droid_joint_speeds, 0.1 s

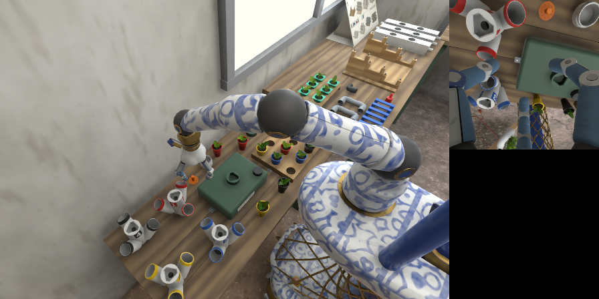R joints -48 57 -35 82 36 54 110, 552 235 216, 0 -1 -100, -30 -95 1, 77, tips 0 -47 146, 40 23 146, -40 23 147. Torso joints 575. Base. Camera 104 555 980, 44 -47 -77, -75 -66 -3

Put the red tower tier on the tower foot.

[0.10, 0.27, 0.18, -0.65, -0.18, 0.21, -0.65, 0.45, 0.000, 0.000, 0.000, 0.000, 0.000, 0.000, 0.000, 0.000, 0.000, -0.001, 0.000, 0.000, 0.00]
